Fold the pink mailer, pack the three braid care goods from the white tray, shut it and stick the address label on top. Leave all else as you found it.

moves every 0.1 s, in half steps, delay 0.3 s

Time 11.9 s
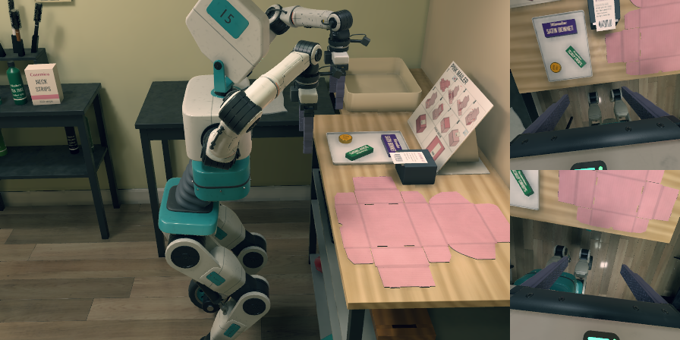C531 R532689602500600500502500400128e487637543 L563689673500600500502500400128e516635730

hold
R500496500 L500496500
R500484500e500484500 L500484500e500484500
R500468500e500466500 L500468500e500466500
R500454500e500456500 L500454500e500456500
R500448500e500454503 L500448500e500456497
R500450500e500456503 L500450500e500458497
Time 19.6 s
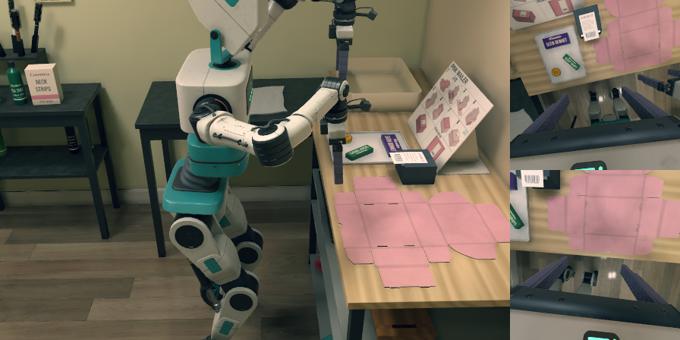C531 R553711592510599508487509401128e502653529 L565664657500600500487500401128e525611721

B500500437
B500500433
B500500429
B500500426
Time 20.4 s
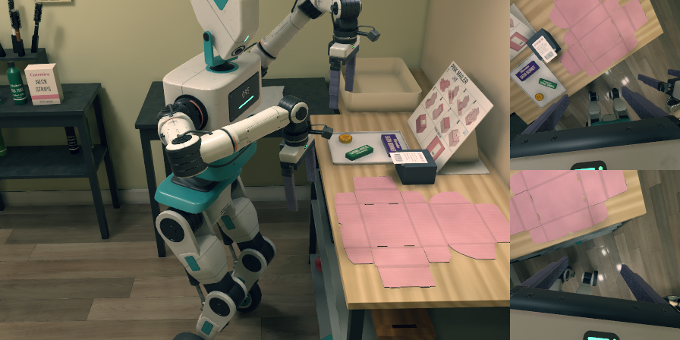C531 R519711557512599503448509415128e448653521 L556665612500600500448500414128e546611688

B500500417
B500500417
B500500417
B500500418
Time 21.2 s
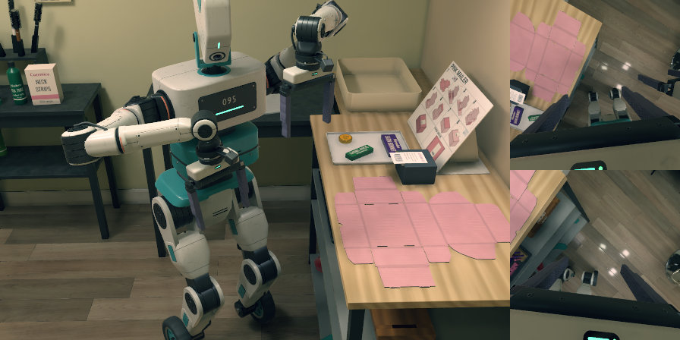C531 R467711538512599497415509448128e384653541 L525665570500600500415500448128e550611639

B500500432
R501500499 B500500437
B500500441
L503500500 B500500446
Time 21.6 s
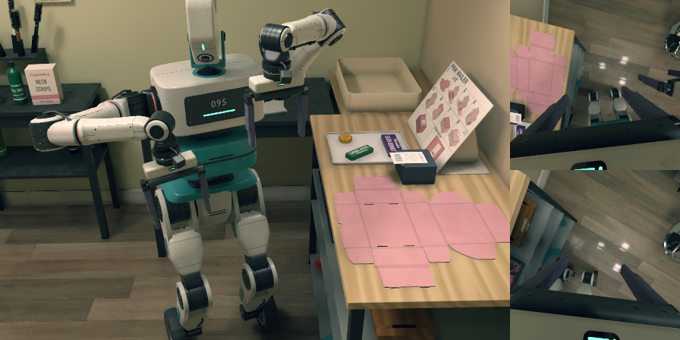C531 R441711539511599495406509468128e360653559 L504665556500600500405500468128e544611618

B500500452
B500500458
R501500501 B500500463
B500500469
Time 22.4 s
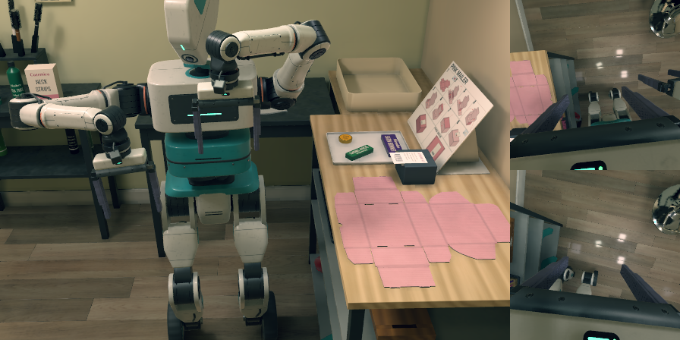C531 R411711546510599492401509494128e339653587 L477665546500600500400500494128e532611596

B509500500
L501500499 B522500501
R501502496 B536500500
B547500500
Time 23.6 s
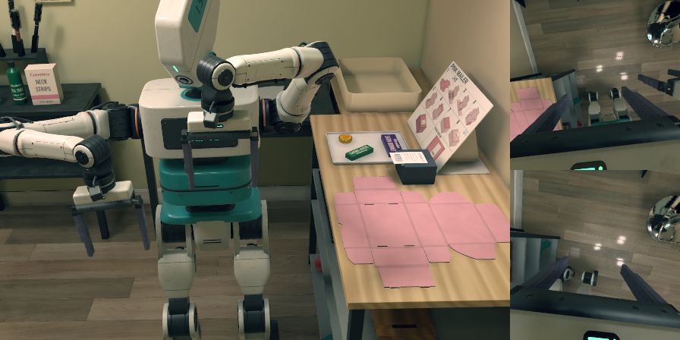C531 R411711502509599492400509496128e340653544 L478665501500600500400500496128e533611550

B500500505
B498500512
B499500520
B501500528
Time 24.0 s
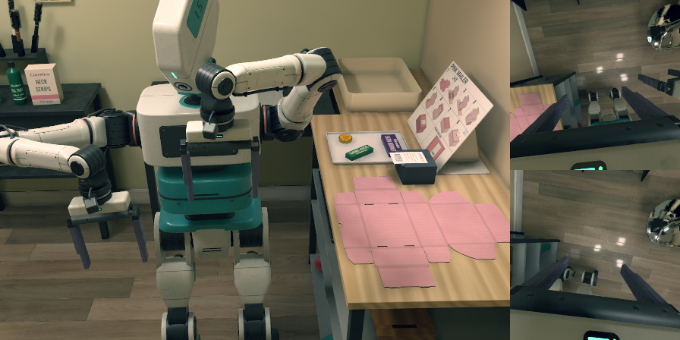C531 R412711496509599492401509495128e341653537 L478664496500600500400500495128e534611545

R501500499 L503500500 B501500536
R503500500 B501500544
L501500501 B500500550
B500500556
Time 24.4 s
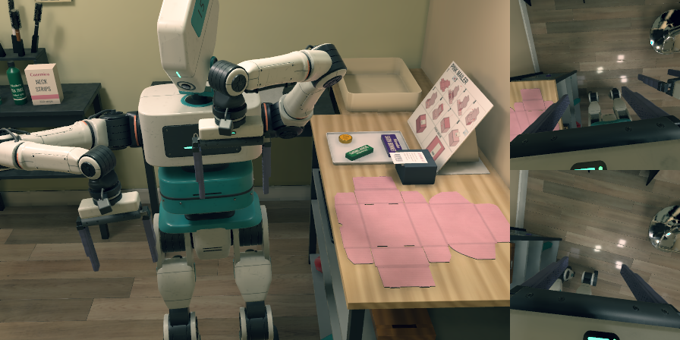C531 R421711493510599493401509487128e346653528 L487665498500600500401500487128e538611552

B500500562
B500500567
B500500571
L501500501 B500500575
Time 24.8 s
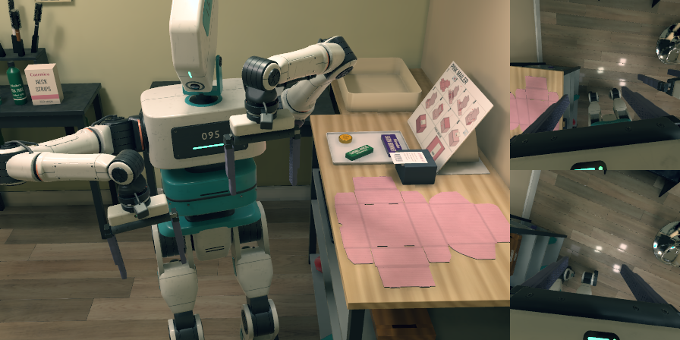C531 R441711489511599495405509470128e361653511 L505664505500600500405500470128e546611567

B500500578
R503500500 B500500580
B500500581
R500500500 B500500582
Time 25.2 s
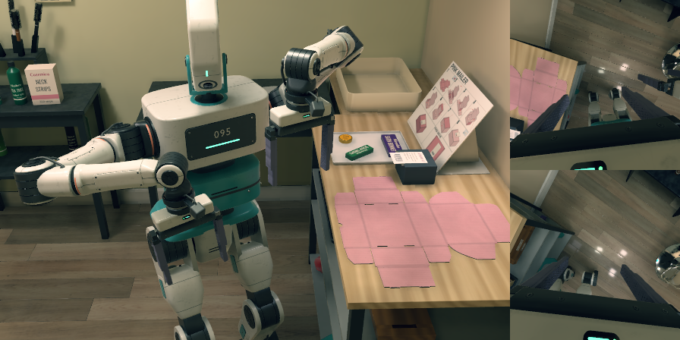C531 R468711488512599497414509450128e385653491 L526665519500600500414500449128e553611588

B500500581
B500500580
B500500577
B500500575
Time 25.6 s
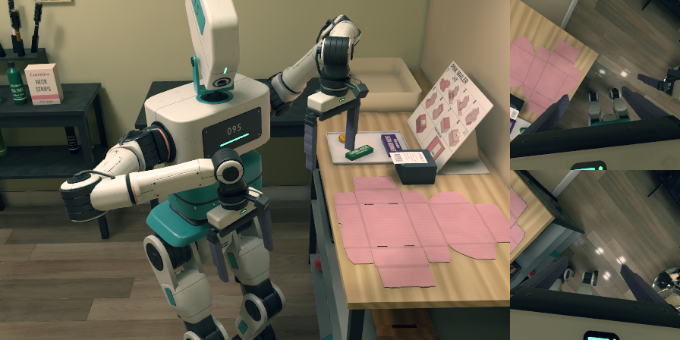C531 R497711495512599500429509430128e416653477 L545665539500600500429500429128e554611613

B500500571
B500500567
B500500562
B500500556
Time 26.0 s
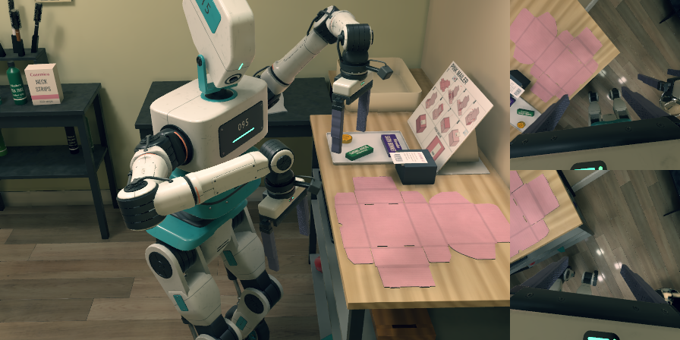C531 R521711507512599503447509415128e446653471 L558665562500600500447500415128e549611635

B500500549
R499500499 B500500543
L500500497 B500500536
B500500528
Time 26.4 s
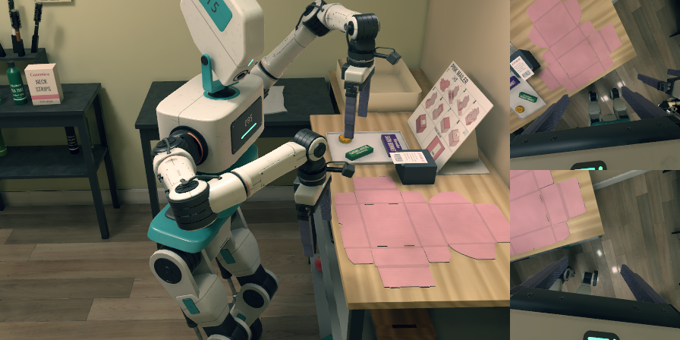C531 R537711520511599505463509408128e469653472 L564665580500600500463500407128e542611651

B500500520
R499500499 B500500512
L499500499
hold
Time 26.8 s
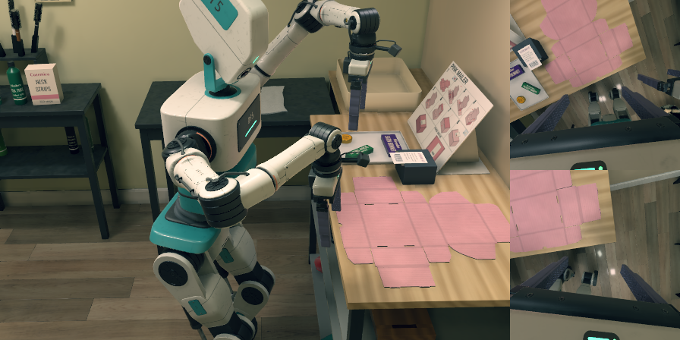C531 R544711527511599506472509405128e481653473 L566665590500600500472500404128e538611658

hold
hold
R504502501500500500460 L503506503500500500460
R524512509500500500460 L515530514499500499460
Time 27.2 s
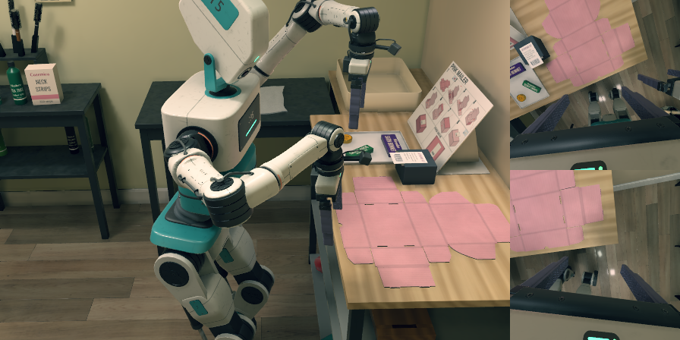C531 R544711528511599506472509404128e482653473 L566665590500600500472500404128e538611658

R548522519499500499460 L531558526497500497460
R563528526498500496500 L541578535496500496460
R569532525498500496460 L544586538496500496460e520528549
R569532525498500496460 L543586536496500496460e517528546
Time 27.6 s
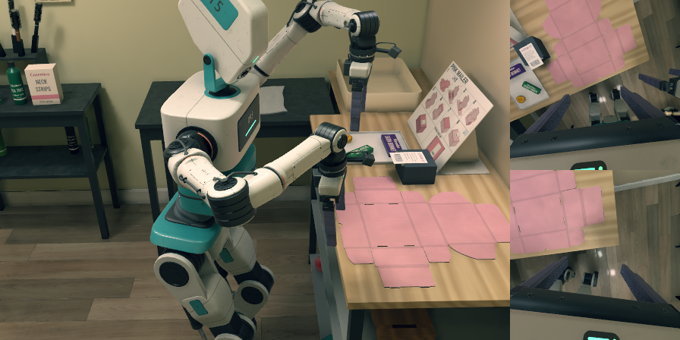C531 R549713530511599506472509404116e487654476 L569671593502600499472500404101e540614663

R569532525500500497460 L543584536494500495460e519532545
R570532527500500494460 L544586538494500495460e519536542
R569532525500500494460 L544586538496500496478
R569532525500502494462 L544586538497500494500
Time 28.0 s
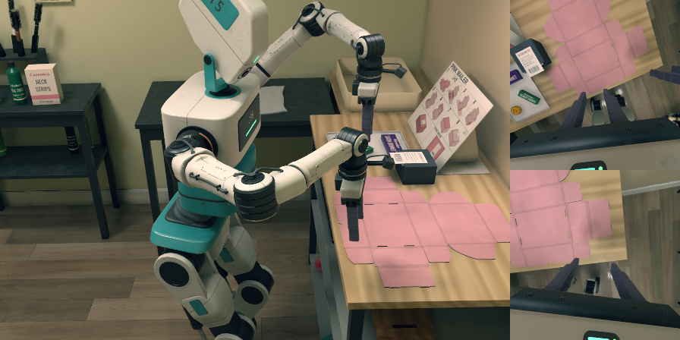C531 R565720535512599505472508404056e499656483 L579690601505600495472497404022e544621673

R569532525 L544586538495498493500
R570532527498500496500 L544586538494498495500e513536531
R570532527 L544584538496500496500e515548531
R569534525500500494500 L544584538497500494500e518562533
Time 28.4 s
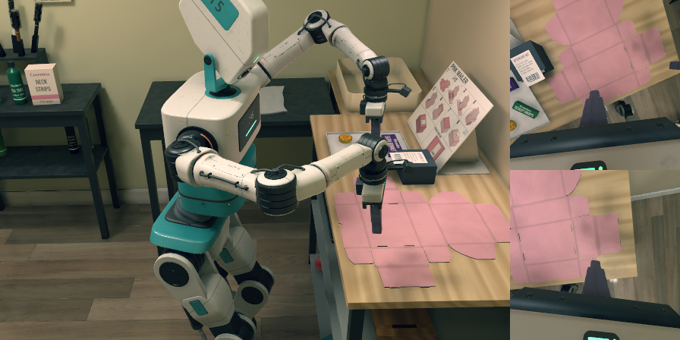C531 R580728541515599505472509404000e510660493 L588709610509599492473495404000e549630681

R568534524 L544586538495500493500e515558531
R563540523498500496500 L540588534494500495500e512556525
R555550520498500496500 L534592528496500496500e514566521
R537568513 L523594519e513558509
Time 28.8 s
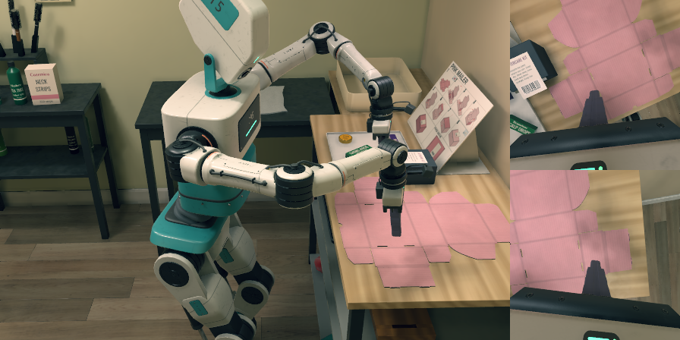C531 R595735547517598504472509404000e519664505 L598729618512599489472493404000e552642687

R520578505 L512590508e513542495
R506568500 L503572503
R500548500500500497500 L499548499e507528495
R494524492 L495522493e504522498
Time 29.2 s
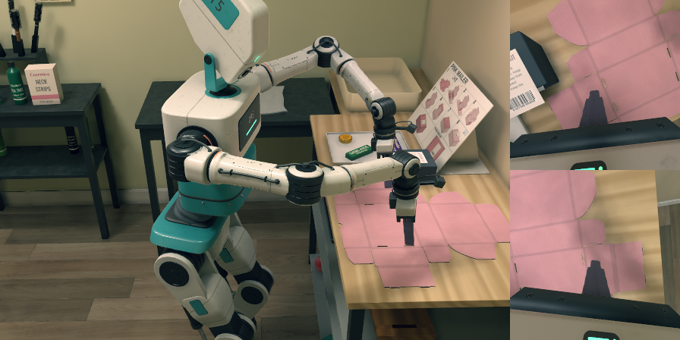C531 R603749550518598504472509404000e524672515 L603749623513598487472491404000e555654689

R484512482 L491512483e504516496
R465512467 L484512467
R448512453 L480514451
R437514447 L484514444
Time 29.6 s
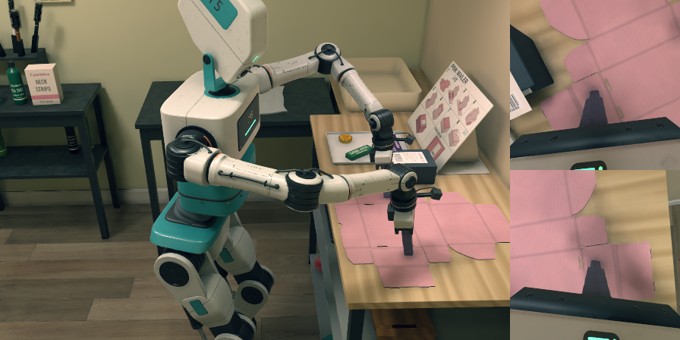C531 R602754550520598504473509404000e523675513 L603754622515598487472492404000e556658688

R431514450 L491514442
R432514456 L495514444
R430514458 L498514443497500500500
R430514460 L498514446
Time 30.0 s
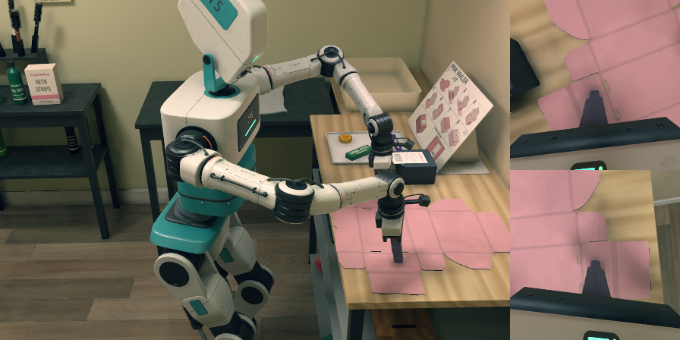C531 R589754539522598504473510404000e515673498 L600754610514598488472492404000e559658681

R438514467 L498514452
R461514478 L499514466
hold
hold
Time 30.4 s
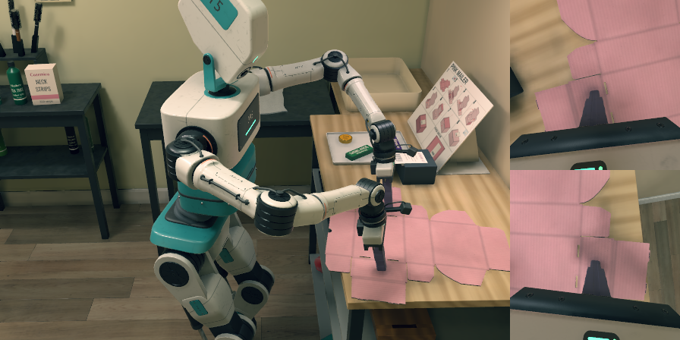C531 R578754533522597504473510404000e505672486 L600754602515598488472493404000e561659672

R493512496
R494508495 L501508496
R504490487499504504500e507484504 L510490501500494503500
R519472477499510507500e510478509 L523472510502488504500
R545472463499518507500 L545472525503478506500
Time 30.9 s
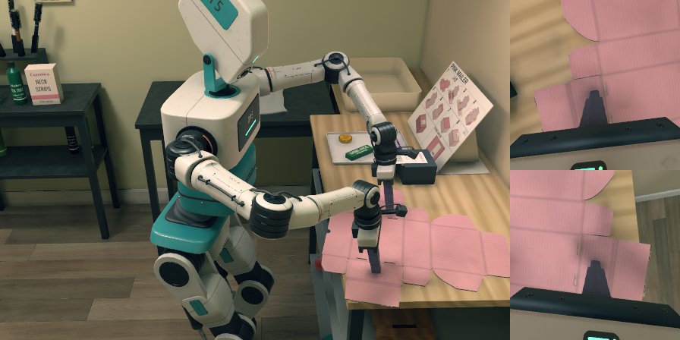C531 R576754532520598504473510404000e504672486 L601754600515598487472492404000e561659671

R563486449499526510500 L565486536505468507500
R571498443498528511500 L572500539506466508500
R570502445498528511500 L571502538506466508500
R559516457499522507500 L558516529506472505500
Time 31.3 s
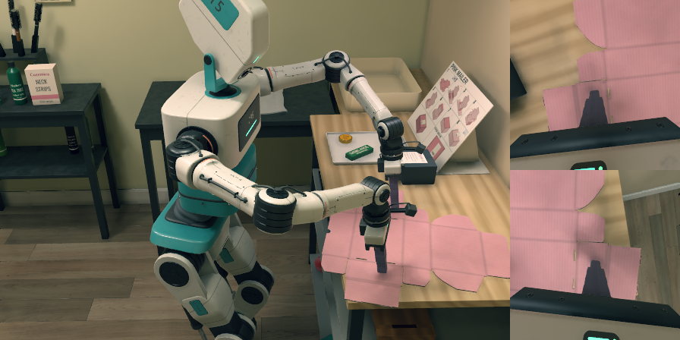C531 R583750526516599501462507408000e509669491 L608750604512599491485493401000e562659669

R547532470499514504500 L544532514504482504500
R528532488499508501500 L526530502
R511518502 L508518494501498499500
R506506511 L498506487
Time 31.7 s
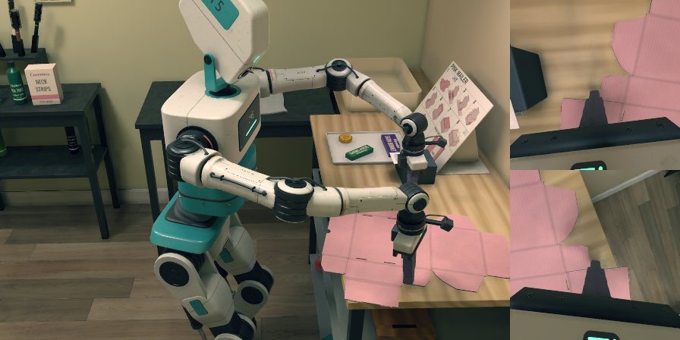C531 R597752515508600499446504416000e520674506 L622752611508600497508496400000e563666660

R506502517 L495504482
R506494517500498497500 L495494482
R503480514 L496480483497502497500
R504462522503496494500 L492462476493506496500
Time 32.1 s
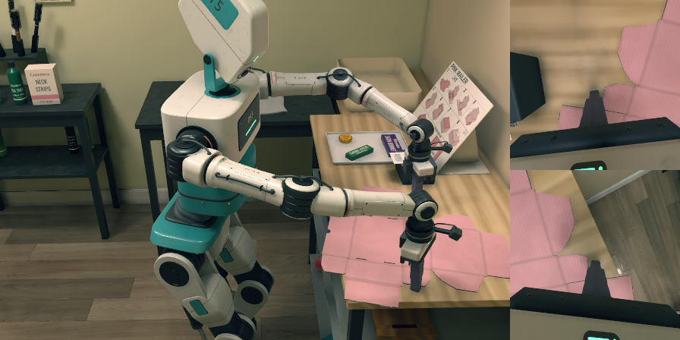C531 R600755516507600498444503417000e521675510 L624755610508600499510498401000e563668657

R507452534505494491500 L489452468491506495500
R510452548509492490500 L485454454486508495500
R512462560514490488500 L481460441483508495500e498470511
R514480573516490485500 L476478429479508497500
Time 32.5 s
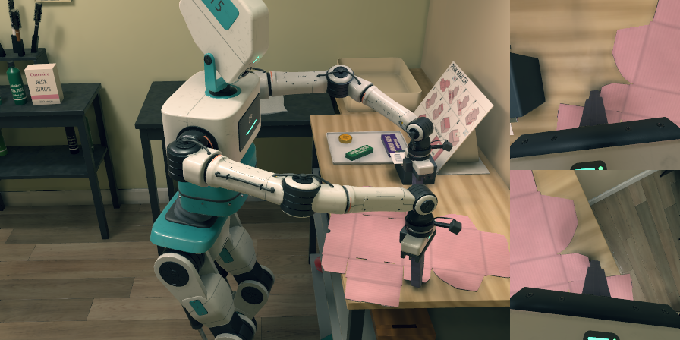C531 R600750517510599497445503416000e520671506 L623750608510599498508497400000e563663659

R515500579519490485500 L473500423477510498500
R515506566519492488500 L483506436477508498500
R513512563518492489500 L482512440480508498500
R509526555512494492500 L482526446484508499500
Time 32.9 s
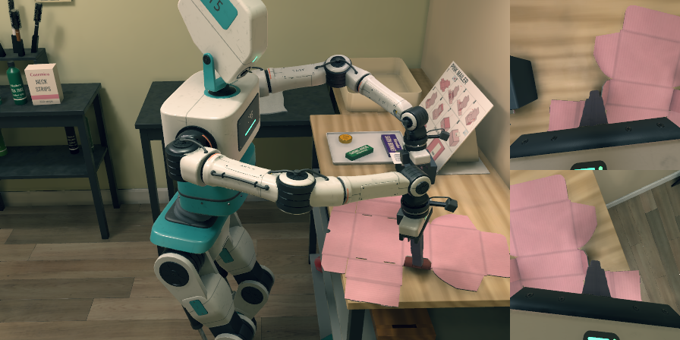C531 R603742529519598506452515414000e518670503 L619742597514598485502485401000e562659662

R508536545510494495500 L485536454489508500500
R506540535506494497500 L489540468494506500500
R504540525501494499500 L492538479499504499500
R502526513 L494526489
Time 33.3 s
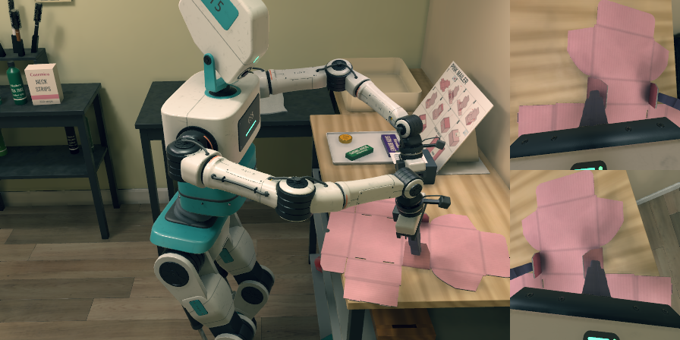C531 R605746542525595518457527414000e518674504 L616746584513595472496472404000e563664660

R500506503 L497506497
R497476500497498500500 L497476500
R493446502493498502540 L492446503501498501540
R485420502489496503540 L480422506503496503540
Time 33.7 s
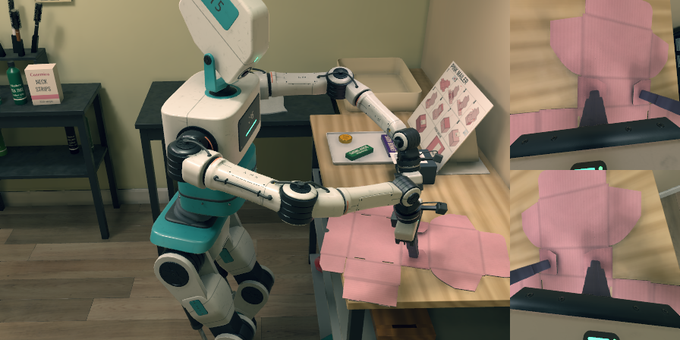C531 R606752546525595520461529413000e519677506 L614752580513595470493471404000e563667658

R475414504485492505540 L464418510506494503540
R459440509482486511540 L437446515507496504540e491442524
R447474514479482516540 L413482521510498507540
R447504516481482518540e512480522 L400504523513498507500
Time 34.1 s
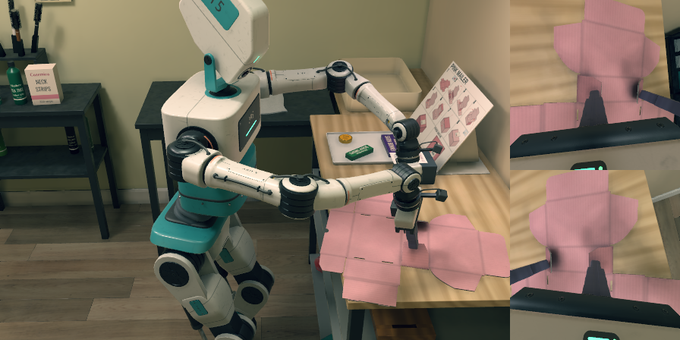C531 R603740547523596514463523410000e519668505 L611740581513595472496472404000e562658662

R455526513484486515540e509490519 L399512521513498507500
R469540507489492512540e509510517 L399514521512498508500
R485546505493496507521e506518514 L399516521512498508500
R494546503e507522510 L399516518512498508500
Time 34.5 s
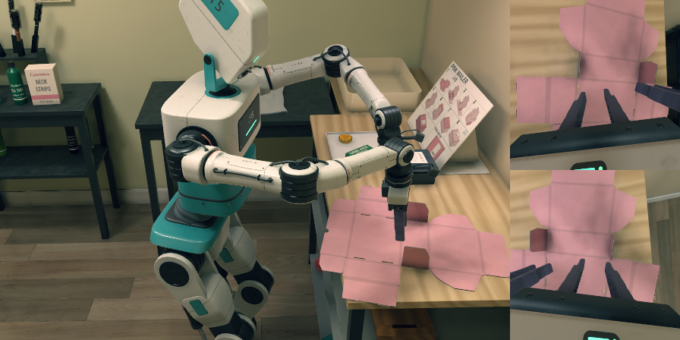C531 R593735550512599503473506404069e521663509 L592736585510597480499480402043e560649667

R497546500497500503500e505522510 L397516520513498507500
R499548499e506520508 L399512518513498507500
R499552501499500501500e503528508 L398516523512498508500e498496487
R501546501 L400520520512500508500e499492475
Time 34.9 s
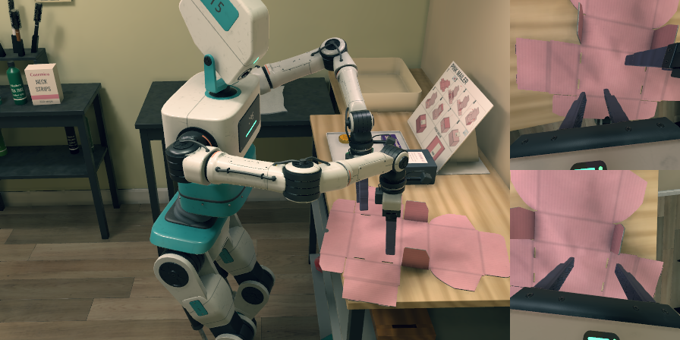C531 R589745551507600498475500403100e523667511 L570739589506599488501488401043e559644666

R500546500 L407530515510500507500e500496459
R499534499 L441546502509498505500
L478560491
L501546490
